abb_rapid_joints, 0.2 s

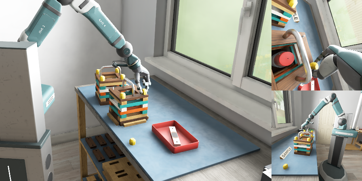R joints 66 26 113 6 -35, 273 -506 175, -29 -19 -94, 77 -62 -12, 16, tips 16 24 124, 16 66 124, 6 43 72. Torso joints 663. Base. Camera -1035 -507 714, 92 3 -38, 4 -100 3
MoveAbsJ [66.4,26.5,112.8,5.6,-34.9], vmax, fine, tool0;
g_MoveTo 15.7;
Set_thumb [15.5,24.1,124.2];
Set_index [15.9,66.2,124.5];
Set_middle [6.3,43.4,71.7];
Set_torso [662.7];
Set_base [0.0,0.0,0.0];

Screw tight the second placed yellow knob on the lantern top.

MoveAbsJ [66.4,26.5,112.9,5.6,-35.0], vmax, fine, tool0;
g_MoveTo 14.1;
Set_thumb [14.9,26.9,124.1];
Set_index [15.3,65.2,124.9];
Set_middle [6.3,43.4,73.3];
